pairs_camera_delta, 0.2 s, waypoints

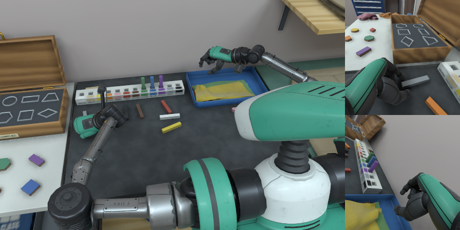R 140 -197 1156, -42 44 79, -77 -64 -5, 17, tips 15 24 124, 15 69 126, 6 43 74, -10 40 66, -21 39 59. L -329 35 1050, -20 12 97, 95 -22 22, 14, tips 15 -26 125, 15 -67 126, 6 -44 74, -10 -41 66, -22 -39 59. Base. Camera 1593, 1 -70 -72

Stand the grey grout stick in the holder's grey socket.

R: position x=+0 y=+0 z=+0 thumb thumb_x=+1 thumb_y=+1 thumb_z=-1 index index_x=+0 index_y=+0 index_z=+0 middle middle_x=+0 middle_y=+0 middle_z=+0 ring ring_x=+1 ring_y=+0 ring_z=+0 little little_x=+0 little_y=+0 little_z=+0 | L: position x=+0 y=+0 z=+0 grip=-9 thumb thumb_x=+0 thumb_y=-6 thumb_z=+0 index index_x=+1 index_y=+6 index_z=+0 middle middle_x=+0 middle_y=+0 middle_z=+0 ring ring_x=+0 ring_y=+0 ring_z=+0 little little_x=+0 little_y=+0 little_z=+0 | base forward=+0 left=+0 turn_left=+0.0
